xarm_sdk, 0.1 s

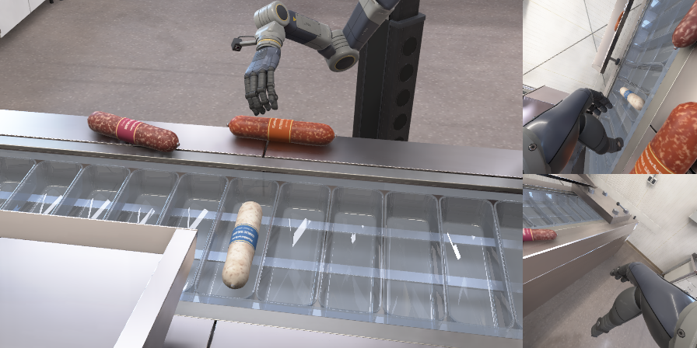R 429 -319 1147, 9 14 -99, 91 -42 2, 96, tips 15 -12 123, 21 106 124, 4 106 125, -13 107 122, -28 104 102. L 519 219 1022, 7 53 -85, -87 -38 -31, 62, tips 15 -9 124, 21 -85 126, 4 -85 126, -13 -86 122, -27 -88 109. Camera 1351 1362 1811, -48 -67 -57, -81 59 -1
right.set_servo_cartesian([428.9, -319.1, 1146.9, 178.6, -9.2, 65.5])
right.set_gripper_position(850)
right.move_thumb(14.9, -12.0, 123.1)
right.move_index(21.1, 105.6, 124.2)
right.move_middle(3.9, 106.3, 125.3)
right.move_ring(-12.6, 106.7, 121.6)
right.move_little(-28.2, 104.3, 102.2)
left.set_servo_cartesian([518.5, 219.5, 1021.6, -160.2, 25.8, -57.7])
left.set_gripper_position(545)
left.move_thumb(14.7, -8.7, 124.3)
left.move_index(21.2, -85.2, 125.5)
left.move_middle(4.3, -85.3, 125.6)
left.move_ring(-12.6, -85.7, 121.6)
left.move_little(-27.4, -88.2, 109.3)

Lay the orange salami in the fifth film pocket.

right.set_servo_cartesian([429.0, -319.0, 1146.9, 178.5, -9.2, 65.5])
left.set_servo_cartesian([489.7, 192.6, 1015.0, -159.9, 24.1, -49.1])
left.set_gripper_position(547)
left.move_thumb(14.7, -8.4, 124.6)
left.move_index(21.2, -85.7, 125.6)
left.move_middle(4.4, -86.0, 125.7)
left.move_ring(-12.6, -85.9, 121.7)
left.move_little(-28.1, -88.3, 109.2)
